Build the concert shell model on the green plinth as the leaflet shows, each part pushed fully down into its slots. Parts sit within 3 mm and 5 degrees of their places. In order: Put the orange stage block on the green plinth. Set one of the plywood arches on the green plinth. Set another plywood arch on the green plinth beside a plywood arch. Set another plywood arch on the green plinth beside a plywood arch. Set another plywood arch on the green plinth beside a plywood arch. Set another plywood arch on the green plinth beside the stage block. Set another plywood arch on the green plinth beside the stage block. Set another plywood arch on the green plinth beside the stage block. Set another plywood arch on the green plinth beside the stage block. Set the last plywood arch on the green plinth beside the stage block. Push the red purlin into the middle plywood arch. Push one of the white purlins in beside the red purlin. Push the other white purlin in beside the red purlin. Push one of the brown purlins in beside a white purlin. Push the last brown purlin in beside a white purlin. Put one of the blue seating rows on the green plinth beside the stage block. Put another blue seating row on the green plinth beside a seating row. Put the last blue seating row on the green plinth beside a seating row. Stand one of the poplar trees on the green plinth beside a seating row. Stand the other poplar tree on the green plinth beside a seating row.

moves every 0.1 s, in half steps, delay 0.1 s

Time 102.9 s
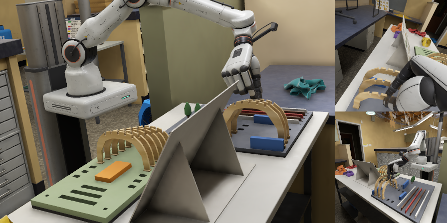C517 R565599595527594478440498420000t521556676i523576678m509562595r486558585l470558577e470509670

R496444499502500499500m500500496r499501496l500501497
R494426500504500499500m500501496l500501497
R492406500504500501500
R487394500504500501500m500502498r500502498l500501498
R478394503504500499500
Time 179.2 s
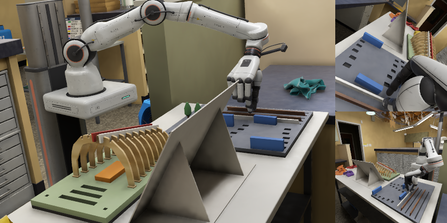C517 R567620635502600492441495419000t521552677i523581679m509561605r486557594l470556585e483527683

R497498499500500500500
hold
R497506499
R497516497
R497524497
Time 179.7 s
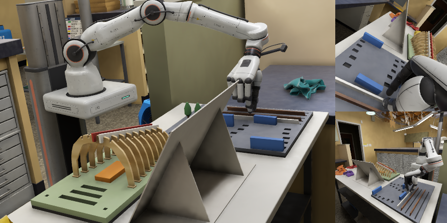C517 R567621635502600492441495419000t521552677i523581679m509561605r486557594l470556585e483529683

R497526499
R496522499
R496516499
R497508499
hold
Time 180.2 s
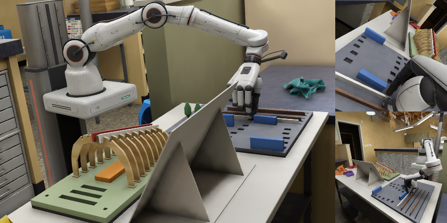C517 R567628634502600492441495419000t521552677i523581679m509561605r486557594l470556585e484531682

hold
Rt500501500i500497500
Rt500505500i501494500
Ri501493500
Rt500501500i500497499
R496498501t501504498i501494497r500500499l500500499
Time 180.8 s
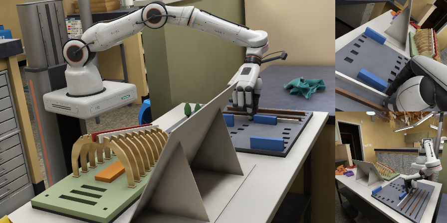C517 R567628634502600492441495419000t521554677i523578679m509561605r486557594l470556585e484531682

Rt501508497i502491496m500500496r500500496l500500496
R498498501t501511496i502489496l501500496
Rm500500495r500500496l501501496
Rm500500495r500500496l501501496
Rr500500496
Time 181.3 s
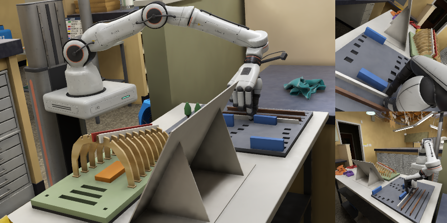C517 R567628635502600492441495419000t522555676i523577678m509561600r486557589l470556580e484531682

Rm500500496r499501496l500501497
Rm500500496r499501496l500501497
hold
Rm500500496r500501496l500501497
R495496497
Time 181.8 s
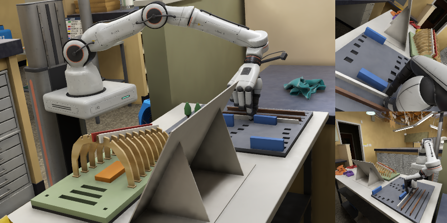C517 R567628635502600492441495419000t521555676i523577678m509562594r486558583l470558575e484531682

Rm500501497r500502498l500501498
hold
Rm500502498r499502499
hold
R497492499
R497480499
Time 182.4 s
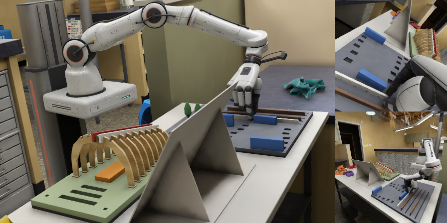C517 R567628634502600492441495419000t521554676i523577678m509564590r485560580l469559573e484530682

R496462499500498500500
R492438496501488502500
R482422489501478504500
R461414475501472504500
R440424462502470506500
